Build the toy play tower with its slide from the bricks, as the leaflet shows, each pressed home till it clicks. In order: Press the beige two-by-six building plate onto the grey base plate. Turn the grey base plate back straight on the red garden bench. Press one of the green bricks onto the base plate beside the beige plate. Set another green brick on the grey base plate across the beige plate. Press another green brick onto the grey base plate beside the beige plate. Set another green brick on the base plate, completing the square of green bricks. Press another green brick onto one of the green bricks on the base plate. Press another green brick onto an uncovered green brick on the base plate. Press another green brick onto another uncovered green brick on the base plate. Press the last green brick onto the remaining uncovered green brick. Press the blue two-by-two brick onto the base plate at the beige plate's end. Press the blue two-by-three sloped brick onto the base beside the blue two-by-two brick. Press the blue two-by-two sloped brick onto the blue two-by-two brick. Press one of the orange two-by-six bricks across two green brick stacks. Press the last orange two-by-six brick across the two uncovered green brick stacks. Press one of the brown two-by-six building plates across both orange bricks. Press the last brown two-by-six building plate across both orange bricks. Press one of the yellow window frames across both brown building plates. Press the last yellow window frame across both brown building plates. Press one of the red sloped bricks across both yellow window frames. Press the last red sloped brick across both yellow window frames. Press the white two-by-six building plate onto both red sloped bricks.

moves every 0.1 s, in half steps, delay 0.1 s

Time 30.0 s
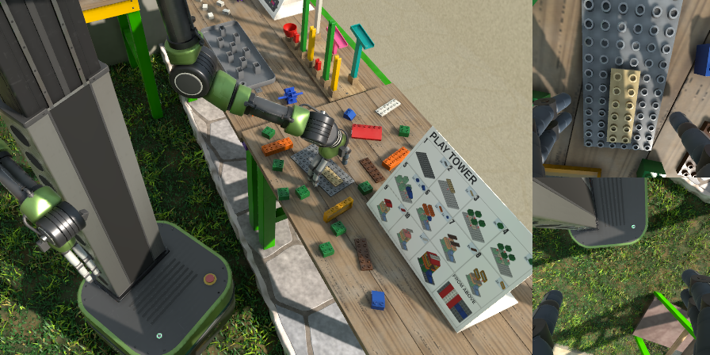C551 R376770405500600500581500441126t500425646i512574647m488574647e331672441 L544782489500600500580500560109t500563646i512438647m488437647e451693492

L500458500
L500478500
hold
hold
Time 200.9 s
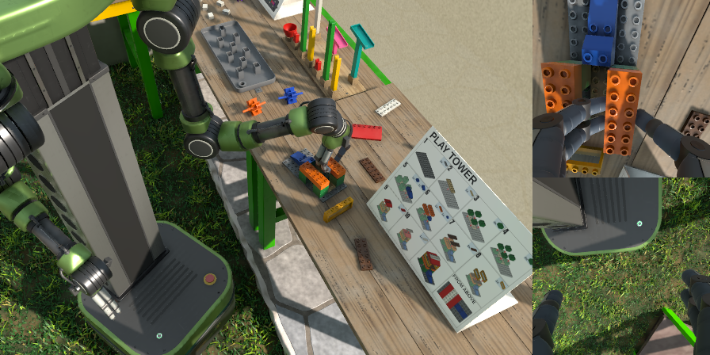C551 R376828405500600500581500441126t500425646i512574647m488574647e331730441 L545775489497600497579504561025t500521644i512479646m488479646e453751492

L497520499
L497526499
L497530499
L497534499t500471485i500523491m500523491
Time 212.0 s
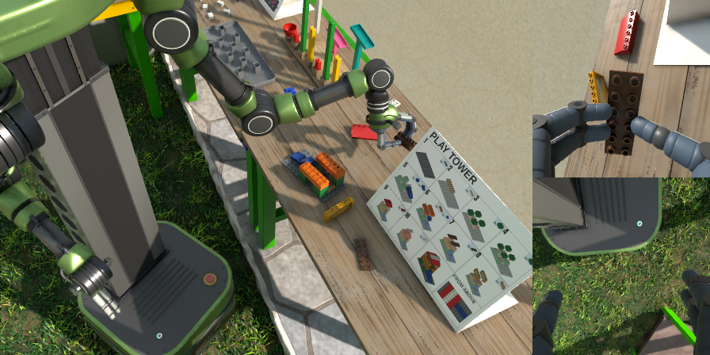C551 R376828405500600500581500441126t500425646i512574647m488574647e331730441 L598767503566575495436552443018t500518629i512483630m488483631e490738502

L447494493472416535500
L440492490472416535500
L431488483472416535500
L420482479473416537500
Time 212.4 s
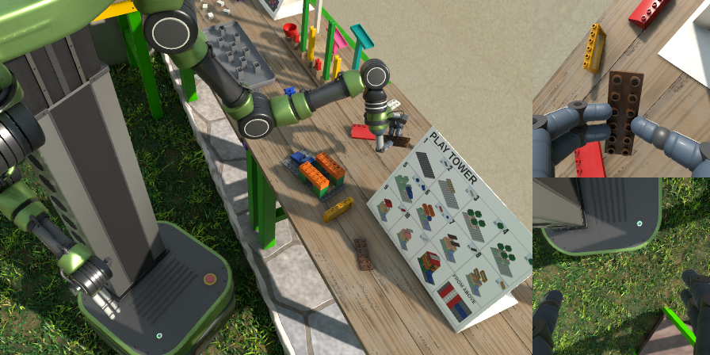C551 R376828405500600500581500441126t500425646i512574647m488574647e331730441 L588767503546588510467527410018t500518629i512483630m488483631e486740500

L407476474474418540500
L396474470475420542500
L384476467479422545500
L372482465482426543500
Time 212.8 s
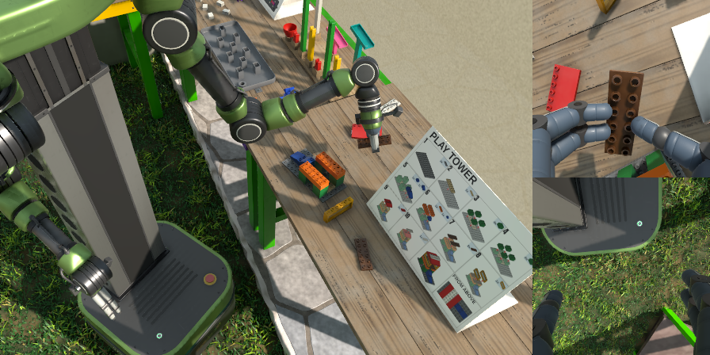C551 R376828405500600500581500441126t500425646i512574647m488574647e331730441 L570763498517598512513510401018t500518629i512483630m488483631e480743498

L365498464483434536500
L366518466485442524500
L380534473488456508500t500481488i500515492m500516491
L401540481491468495500
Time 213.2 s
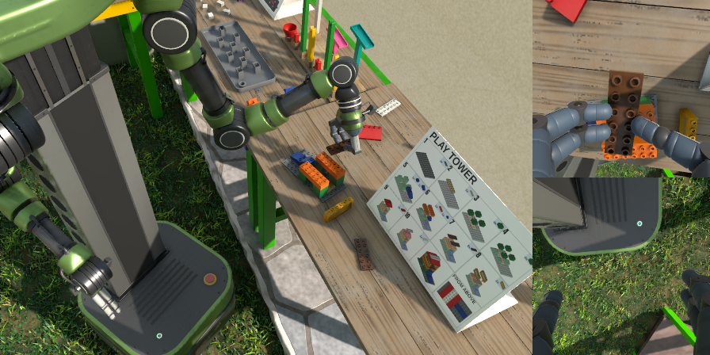C551 R376828405500600500581500441126t500425646i512574647m488574647e331730441 L546764492494600504549506413018t500518629i512483630m488483631e463749496

L426536487495480489500
L448526493497486488500
L472514495
L488506499
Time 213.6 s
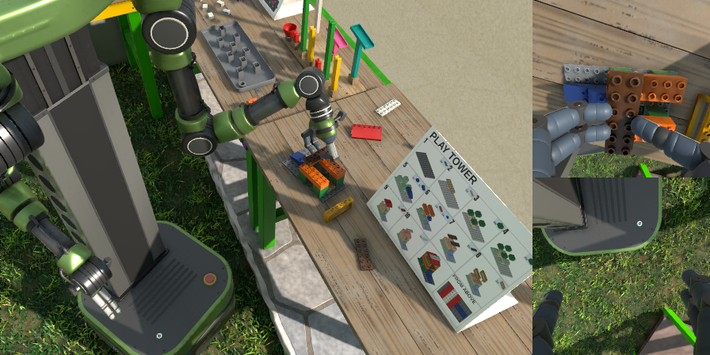C551 R376828405500600500581500441126t500425646i512574647m488574647e331730441 L533769490500600500560500420018t500518629i512483630m488483631e445751494

hold
hold
hold
hold
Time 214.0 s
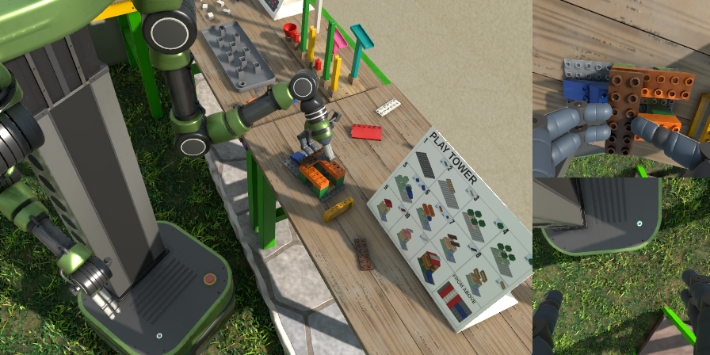C551 R376828405500600500581500441126t500425646i512574647m488574647e331730441 L533770490500600500561500421018t500518629i512483630m488483631e445751493

hold
L500500500
hold
hold
L500500500
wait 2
L499506498504498500500
L499514498508498503500
L499516498
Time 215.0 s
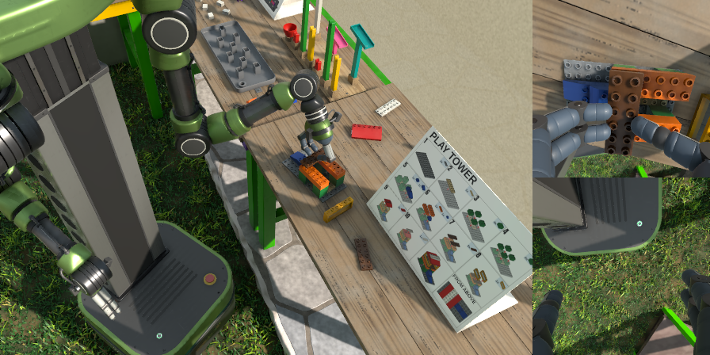C551 R376828405500600500581500441126t500425646i512574647m488574647e331730441 L533771490500600501561501421018t500518629i512483630m488483631e445751493

L499514498
L498510501
L498508501
L498506501
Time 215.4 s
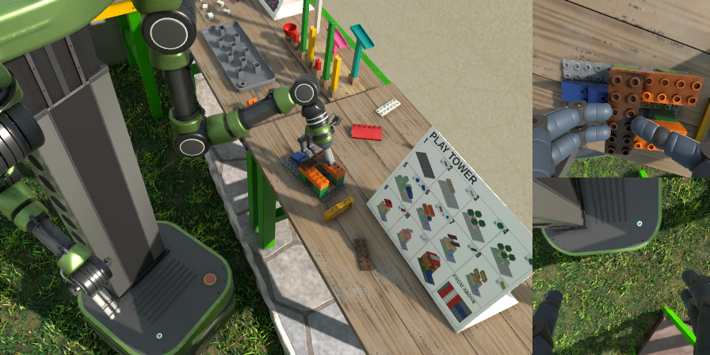C551 R376828405500600500581500441126t500425646i512574647m488574647e331730441 L533773490499600503561503421018t500518629i512483630m488483631e444751493

L499506498t500483488
L497512499
L497518499
L497524499t500483489i500514493
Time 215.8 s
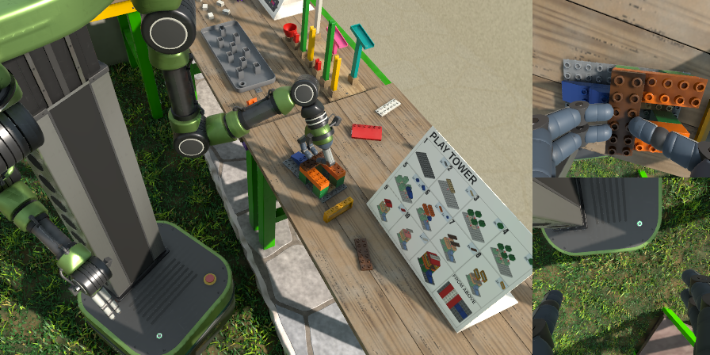C551 R376828405500600500581500441126t500425646i512574647m488574647e331730441 L533774490499600503561503421015t500516627i512484629m488484630e444751493

L497530499
L497532499
L496534500
L496534500
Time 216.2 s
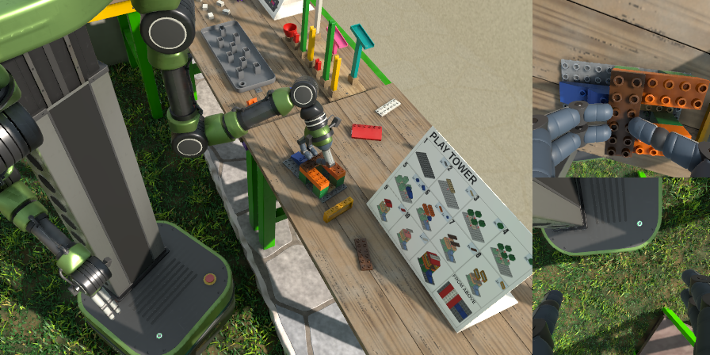C551 R376828405500600500581500441126t500425646i512574647m488574647e331730441 L533775490500600503562502421015t500516626i512483629m488483629e443751493

L496532500
L497520499
L498508501
L498506501
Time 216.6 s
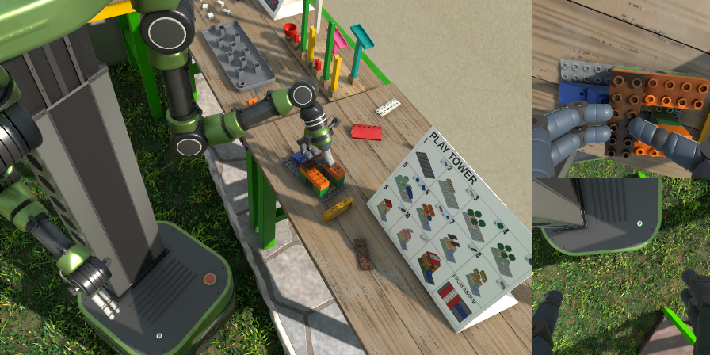C551 R376828405500600500581500441126t500425646i512574647m488574647e331730441 L533775490500600503562502421015t500516626i512483629m488483629e443751493

hold
hold
L497504499t500487493i500511495m500512495
L497502499t500495498i500504499m500504499
L499498498t500501500i500499500m500499500
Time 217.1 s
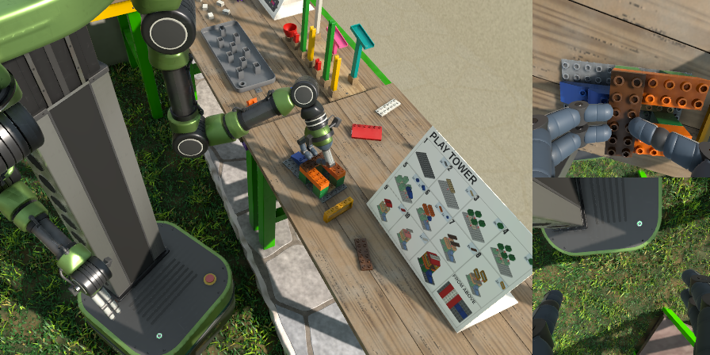C551 R376828405500600500581500441126t500425646i512574647m488574647e331730441 L533775490499600503561503421015t500516627i512484629m488484630e443751493

L500492500500500500500t500502500i500498500m500498500
L500478500t500504500i500496500m500496500
L500464500499500498500i500496500m500496500
L499456498t500504502i500497501
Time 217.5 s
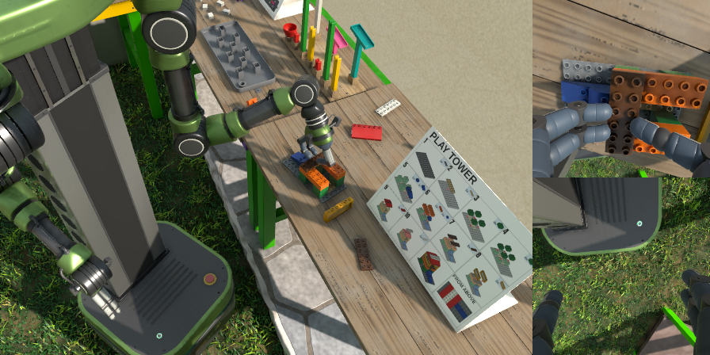C551 R376828405500600500581500441126t500425646i512574647m488574647e331730441 L533773490499600503561503421020t500519627i512481629m488481630e445751493

L499458498t500503502i500498501m500498500
L500472500i500498501
Lt500502501
Lm500499501
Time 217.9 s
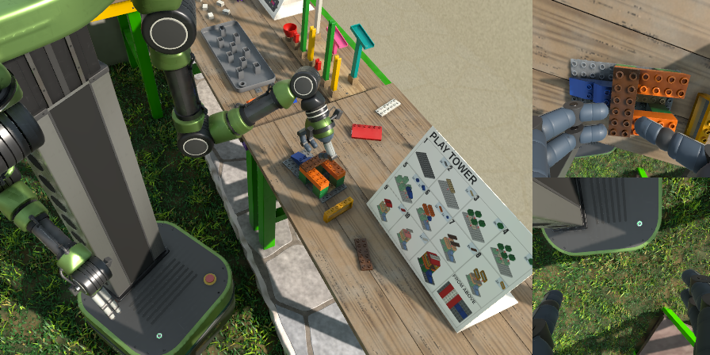C551 R376828405500600500581500441126t500425646i512574647m488574647e331730441 L533766490500600503561502421026t500522629i512479630m488479630e447751494

hold
hold
L501494493501514497500t500509500i500491500m500491500
L505490487499532494500t500517510i500483509m500483509
L507490477501552487500t500520516i500478516m500478516
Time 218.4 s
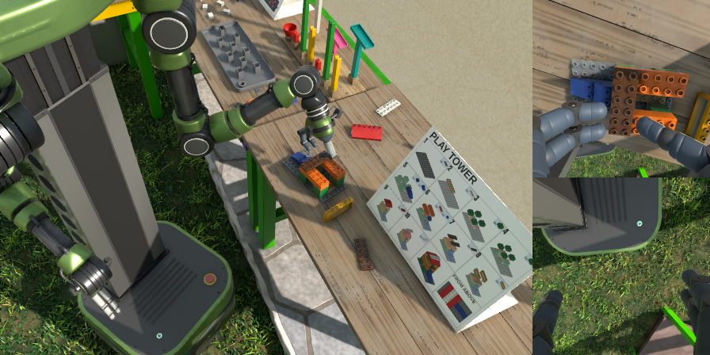C551 R376828405500600500581500441126t500425646i512574647m488574647e331730441 L533766489501600503558502418036t500527630i512474631m488474631e448751494

L509492472503564477500t500515513i500484513m500484513
L511496466506574464500t500510507m500492506
L510498465507578453500t500506503i500496502m500496502
L510500463511576442500
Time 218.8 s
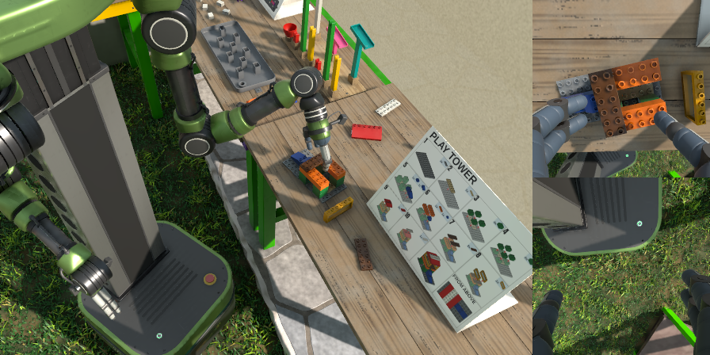C551 R376828405500600500581500441126t500425646i512574647m488574647e331730441 L535764484518598502520498402075t500547645i512455646m488454646e445751493

L508500464515572436500
L509500465519570434500
L510500465525570438500
L513502461535572447500
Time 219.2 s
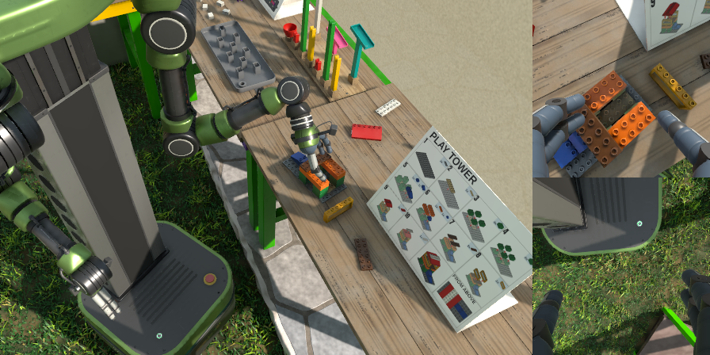C551 R376828405500600500581500441126t500425646i512574647m488574647e331730441 L538764477553584494475509403080t500549646i512452646m488452647e433751493

L516502458544574456500
L520502456552576464500
L521500455556576468500
L521500453560574473500
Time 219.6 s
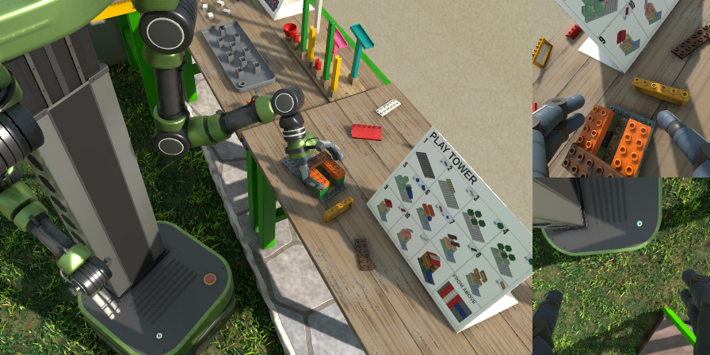C551 R376828405500600500581500441126t500425646i512574647m488574647e331730441 L541764470570570486443544431080t500549646i512452646m488452647e433751494

L521500453561572475500
L521500453563570478500
L521502453565570479500
L520502452565570479500
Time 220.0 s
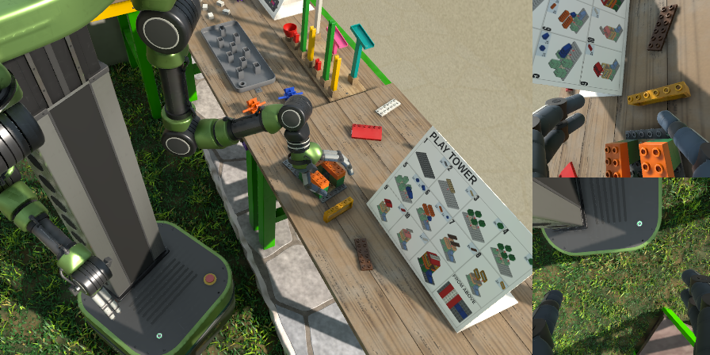C551 R376828405500600500581500441126t500425646i512574647m488574647e331730441 L545764461573565479432571483080t500549646i512452646m488452647e441751494

L520504452567570478500
L521504453567570478500
L521506453567570478500
L521506455567568478500
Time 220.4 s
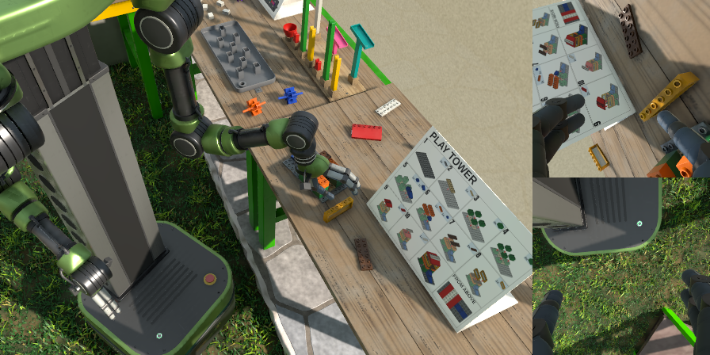C551 R376828405500600500581500441126t500425646i512574647m488574647e331730441 L548765453572565474445576536080t500549646i512452646m488452647e446751492

L520508456566568481500
L520508456568570485500
L520508456568572489500
L521508455566572496500
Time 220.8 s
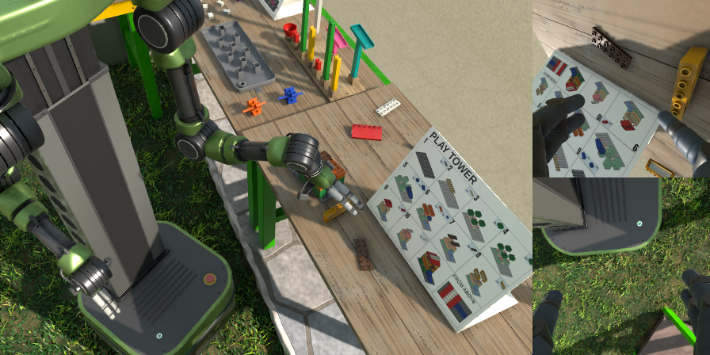C551 R376828405500600500581500441126t500425646i512574647m488574647e331730441 L553767444567569471485551585080t500549646i512452646m488452647e451751488

L522508457565572503500
L520506458565572512500
L519506460562572520500
L519506460558572531500
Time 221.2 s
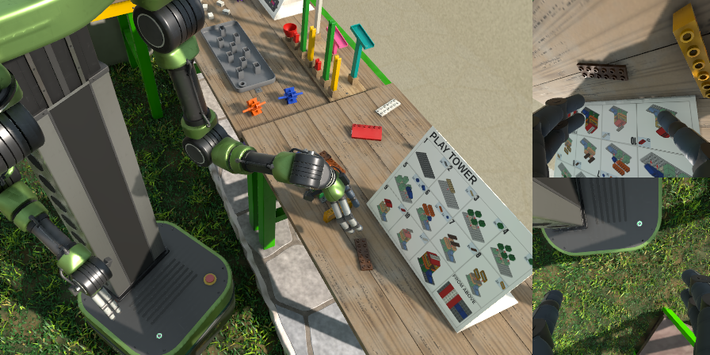C551 R376828405500600500581500441126t500425646i512574647m488574647e331730441 L556769436551582474527513595080t500549646i512452646m488452647e459749481

L520506462554572537500
L519506465549574541500
L519508465545576541500
L518510463536582536500
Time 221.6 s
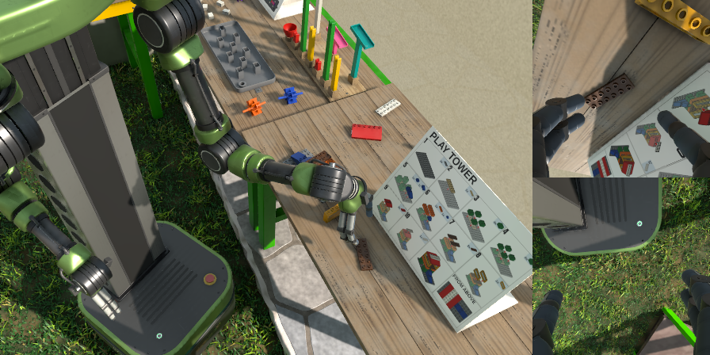C551 R376828405500600500581500441126t500425646i512574647m488574647e331730441 L559771429521597488567495574080t500549646i512452646m488452647e472744471

L518514463527586530500
L515518469517582519500
L511518475509572509500
L506520484503554503500
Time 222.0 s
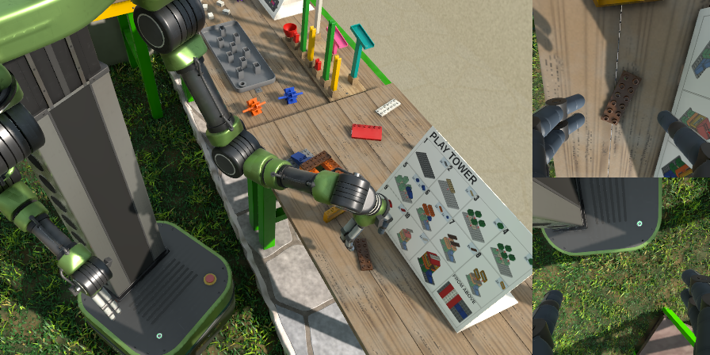C551 R376828405500600500581500441126t500425646i512574647m488574647e331730441 L562774423501600500595499531080t500549646i512452646m488452647e478741467

L502518490500538500500
L500512496498522501500
hold
L500500500
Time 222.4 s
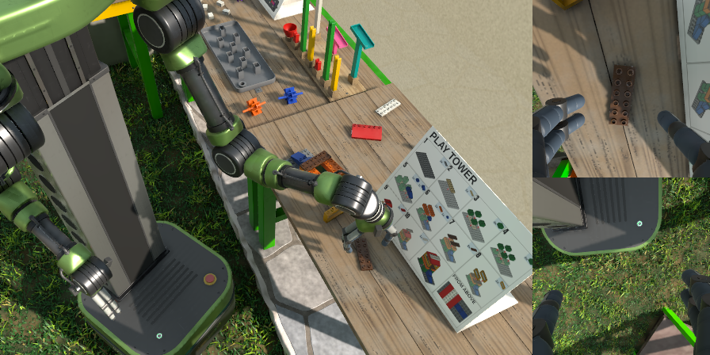C551 R376828405500600500581500441126t500425646i512574647m488574647e331730441 L563777421500600500600500508080t500549646i512452646m488452647e477741468

L498498501499500498500
hold
L498498501
L498504501t500497500i500505499m500504500
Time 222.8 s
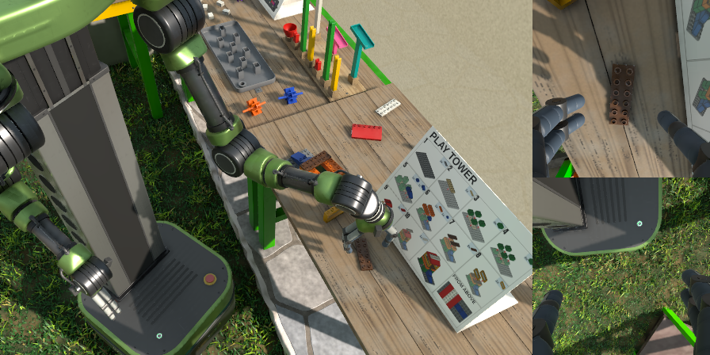C551 R376828405500600500581500441126t500425646i512574647m488574647e331730441 L563777421500600500600500508080t500549646i512452646m488452647e477741469

L499528503t500489491i500512489m500512490
L497554503t500489490i500513487m500512489
L499566503t500487485i500512487m500512486
L499560503t500489490i500511493m500510491
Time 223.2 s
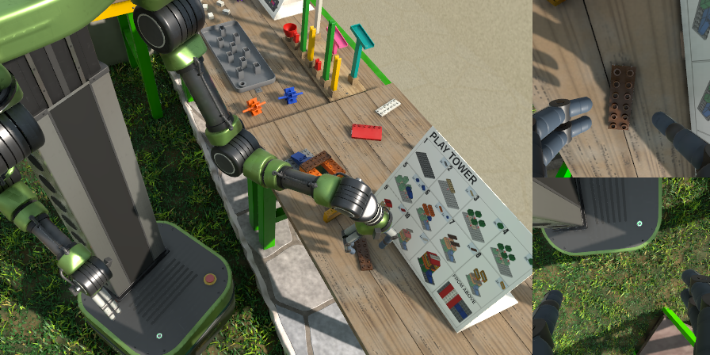C551 R376828405500600500581500441126t500425646i512574647m488574647e331730441 L563783421500600500600500508056t500538638i512466636m488465638e476742469

L499542503t500489494i500510497m500510495
L498522501t500490498i500510499m500509498
L498508501t500488499i500513499m500513499
Lt500487500i500513500m500512500
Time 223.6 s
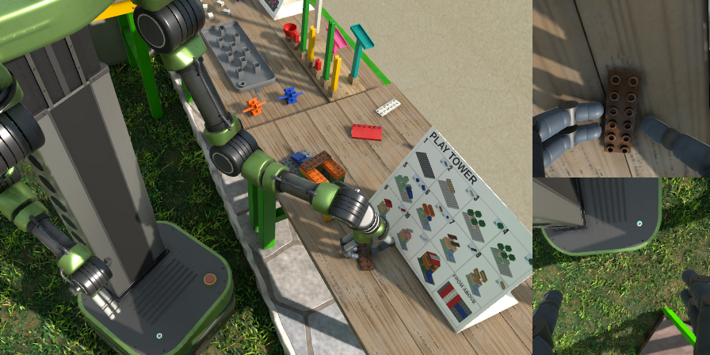C551 R376828405500600500581500441126t500425646i512574647m488574647e331730441 L563790421500600500600500508031t500525630i512478631m488476631e475742470

Lt500493500i500501500m500505500
Lt500494496i500505497m500503498
Lt500487490i500511493m500507495
Lt500481485i500517490m500513492
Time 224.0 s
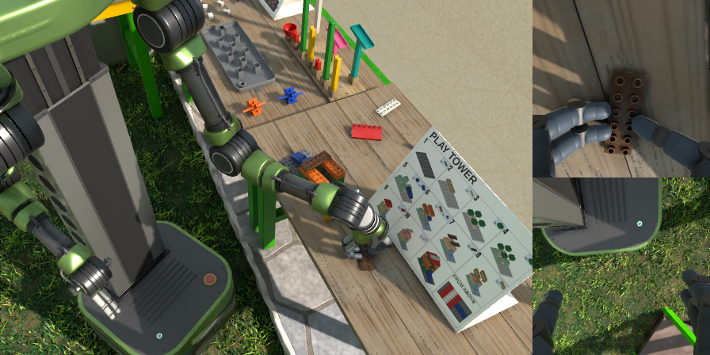C551 R376828405500600500581500441126t500425646i512574647m488574647e331730441 L563791421500600500600500508020t500519630i512481631m488483630e475742470

hold
Li500518490m500514493
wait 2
L498494501
L498488501
L498478501
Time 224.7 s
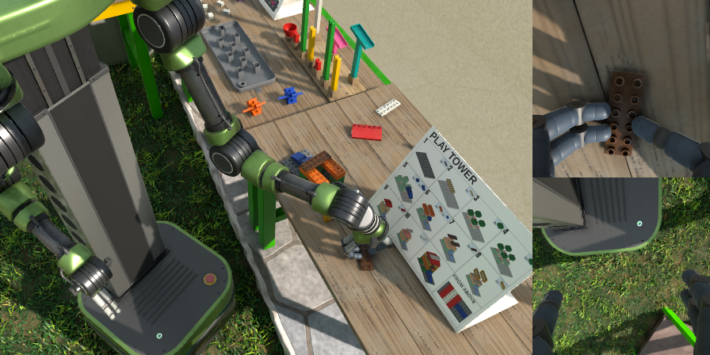C551 R376828405500600500581500441126t500425646i512574647m488574647e331730441 L563790421500600500600500508020t500519629i512481631m488483630e475742470

L500470500500498500500
L504468498495486502500
L506472495489472505500
L512470492481454506500
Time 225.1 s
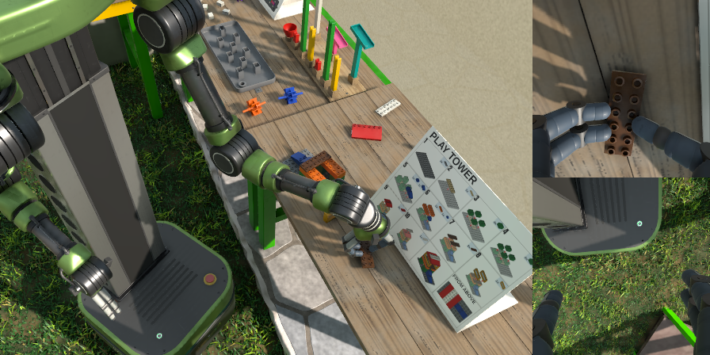C551 R376828405500600500581500441126t500425646i512574647m488574647e331730441 L563785421500600498599501513020t500519629i512481631m488483630e477741469

L516466491475440509500
L519460489471426509500
L520458486468418508500
L521458484467414504500
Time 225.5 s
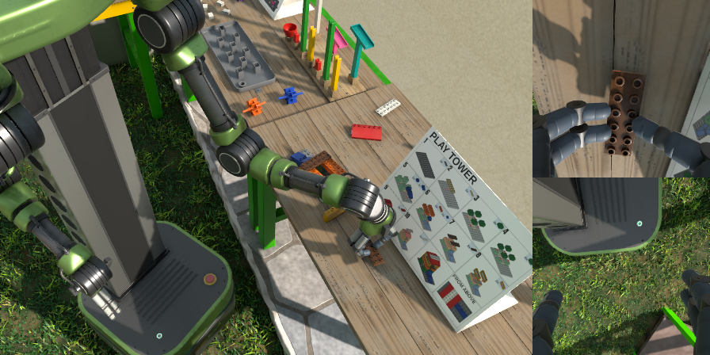C551 R376828405500600500581500441126t500425646i512574647m488574647e331730441 L566780418498598482587511549020t500519629i512481631m488483630e482738467

L519462485466412502500
L520468486465412500500
L518474487464412499500
L518480487465414496500
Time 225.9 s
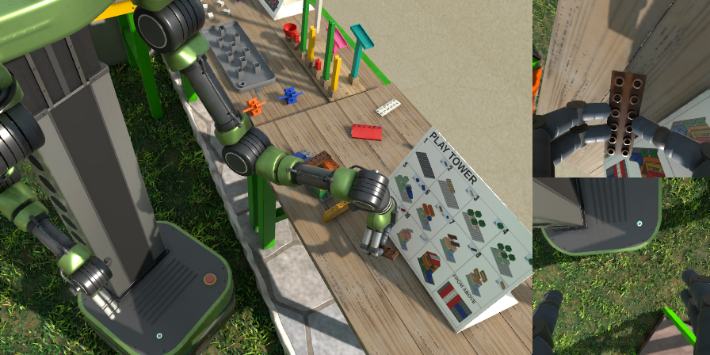C551 R376828405500600500581500441126t500425646i512574647m488574647e331730441 L570773415512592463549526583020t500519629i512481631m488483630e485737466

L517482488464414494500
L517486488464414492500t500481487i500519489m500513494
L516488491462412493500
L514490492463412495500
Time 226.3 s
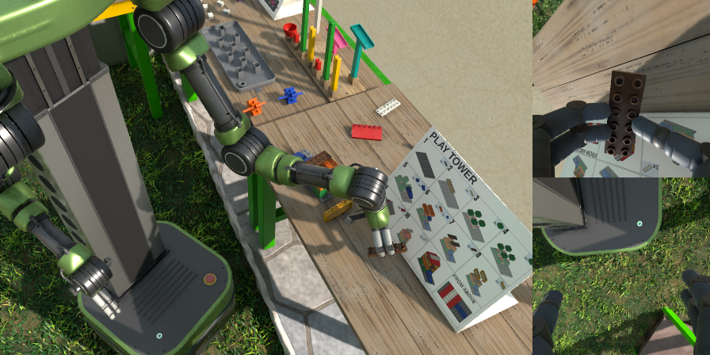C551 R376828405500600500581500441126t500425646i512574647m488574647e331730441 L574770412538582457502546589016t500517628i512484630m488484630e483738467

L513488494462414498500t500484490i500515493m500513493
L513486499462414499500
L511486504462414504500
L505486511463412506500i500517490m500515490
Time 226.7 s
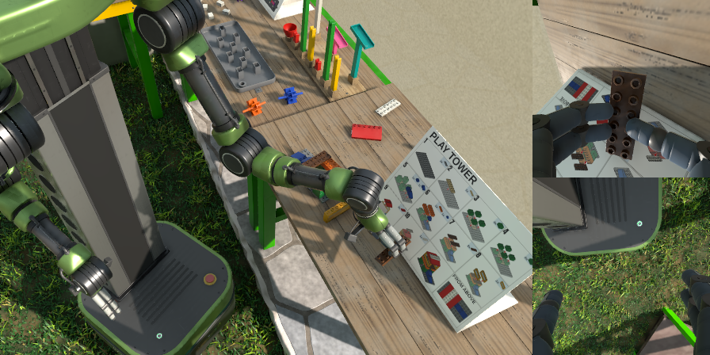C551 R376828405500600500581500441126t500425646i512574647m488574647e331730441 L577768412560572466459564565012t500512625i512483632m488483632e482738466

L502484519465412509500
L497486528466412511500
L496486535466412513500
L490488542466412513500
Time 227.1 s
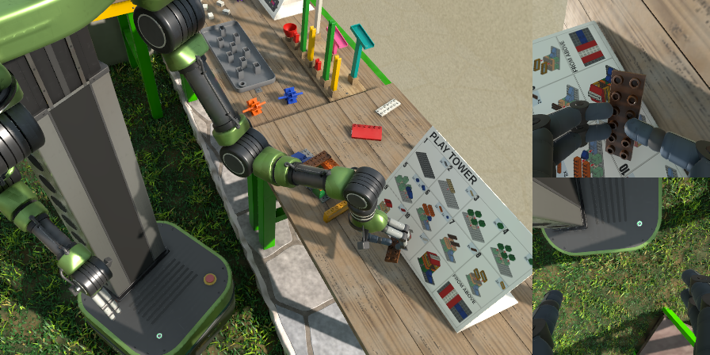C551 R376828405500600500581500441126t500425646i512574647m488574647e331730441 L578766415569571487431571518012t500512624i512483632m488483632e483738466

L486488546469412514500
L482488552469412514500
L477488556469412514500
L473486561469412514500
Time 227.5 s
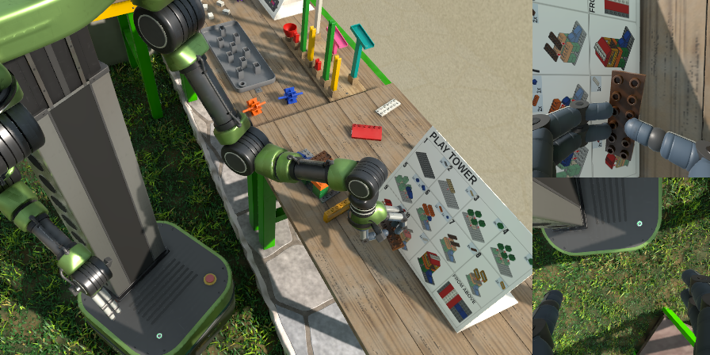C551 R376828405500600500581500441126t500425646i512574647m488574647e331730441 L576764424564576510430563465012t500512624i512483632m488483632e483738468

L469484562467412515500
L463480565468412517500
L457478570468412521500
L451476577469414525500
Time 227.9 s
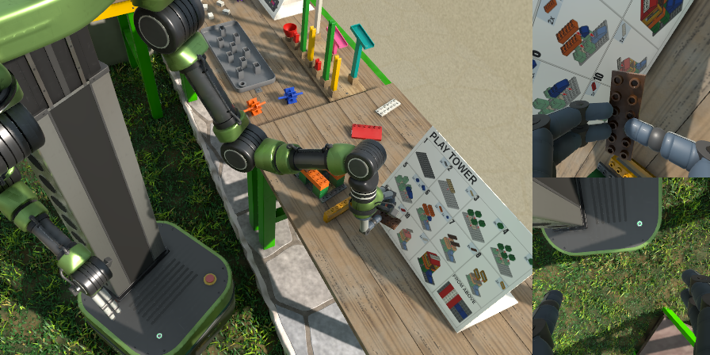C551 R376828405500600500581500441126t500425646i512574647m488574647e331730441 L570761436545586524457545422012t500512624i512483632m488483632e482740473

L444478585468416527500
L436484592468416527500
L431496599468416527500
L427518605467416524500
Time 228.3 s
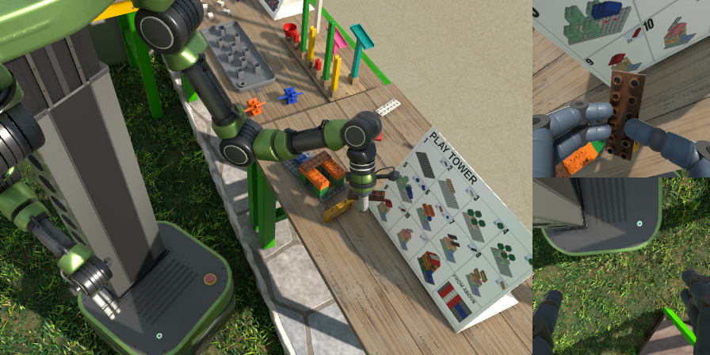C551 R376828405500600500581500441126t500425646i512574647m488574647e331730441 L559758452517596523500523403012t500512624i512483632m488483632e478744482

L428538607468418517500
L436548597471428509500
L446550579477442502500
L460542558484458498500
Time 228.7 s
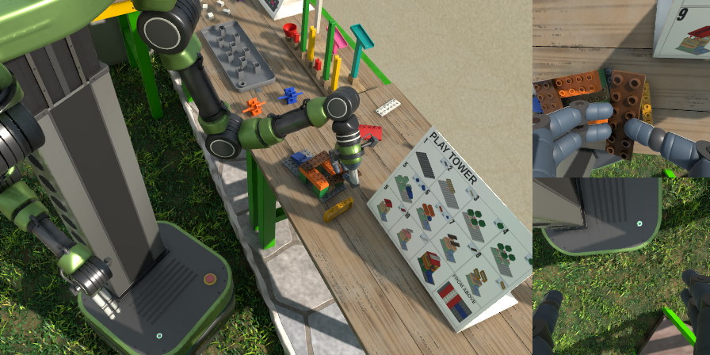C551 R376828405500600500581500441126t500425646i512574647m488574647e331730441 L547765470499600506545506411012t500512624i512483632m488483632e462749491

L472530541490470498500
L484516523495482498500
L493508510499492498500
L498502501
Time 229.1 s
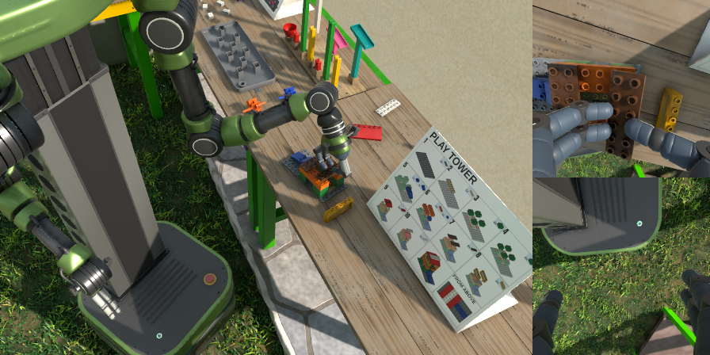C551 R376828405500600500581500441126t500425646i512574647m488574647e331730441 L543770477500600499560500420012t500512624i512483632m488483632e454751493

hold
hold
L500500500510500508500
L500500500522500514500
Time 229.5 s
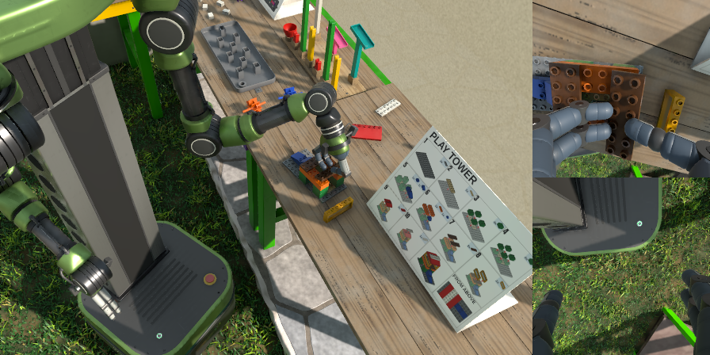C551 R376828405500600500581500441126t500425646i512574647m488574647e331730441 L543770477500600500560500420012t500512624i512483632m488483632e455750493

L501500497528498518500
L501500497529498520500
L501498497529498520500
L501498497529498520500
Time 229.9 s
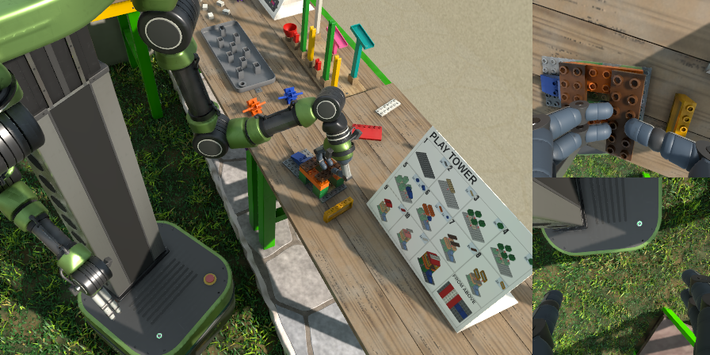C551 R376828405500600500581500441126t500425646i512574647m488574647e331730441 L543770477489598517560520422012t500512624i512483632m488483632e462749491

L499498498519498513500
hold
L498498501503500501500
hold
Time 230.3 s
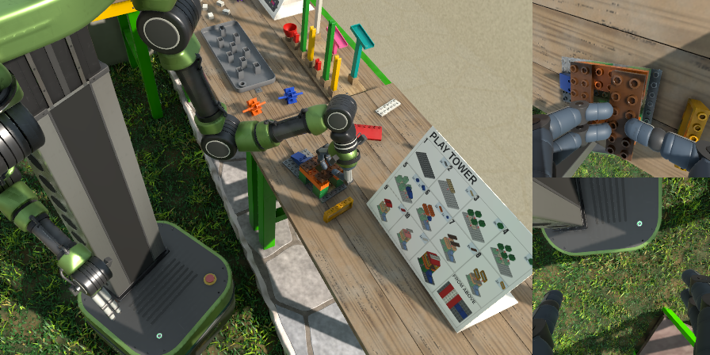C551 R376828405500600500581500441126t500425646i512574647m488574647e331730441 L543770477481594527558533426012t500512624i512483632m488483632e466748489

hold
L498508501
L498516501
L498518501501500502500
